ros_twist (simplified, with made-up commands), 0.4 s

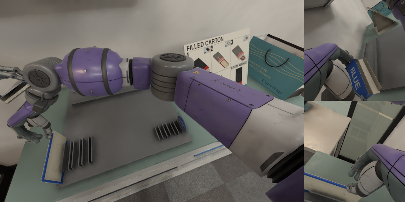R 431 246 128, -20 6 -98, 12 99 4, 14, tips 15 32 125, 24 61 125, 6 61 125, -10 40 66. L 621 336 190, 12 -32 -94, -32 88 -34, 84, tips 15 1 125, 23 -98 125, 6 -98 126, -10 -44 56. Base. Head -19 49. Camera 166 -25 490, 62 -21 -76, -32 -95 0

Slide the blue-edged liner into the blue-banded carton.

right_twist: {linear: {x: 0.000, y: 0.000, z: -0.011}, angular: {x: 0.00, y: 0.00, z: 0.00}}
right_gripper: {position: 0.014}
right_thumb: {thumb_x: 0.000, thumb_y: 0.000, thumb_z: 0.000}
right_index: {index_x: 0.000, index_y: 0.000, index_z: 0.000}
right_middle: {middle_x: 0.000, middle_y: 0.000, middle_z: 0.000}
right_ring: {ring_x: 0.000, ring_y: 0.000, ring_z: 0.000}
left_twist: {linear: {x: 0.000, y: 0.000, z: 0.000}, angular: {x: 0.00, y: 0.00, z: 0.00}}
left_gripper: {position: 0.069}
left_thumb: {thumb_x: 0.000, thumb_y: 0.000, thumb_z: 0.000}
left_index: {index_x: 0.000, index_y: 0.000, index_z: 0.000}
left_middle: {middle_x: 0.000, middle_y: 0.000, middle_z: 0.000}
left_ring: {ring_x: 0.000, ring_y: 0.000, ring_z: 0.000}
cmd_vel: {linear: {x: 0.000, y: 0.000}, angular: {z: 0.000}}
head: {pan: 0.00, tilt: 0.00}
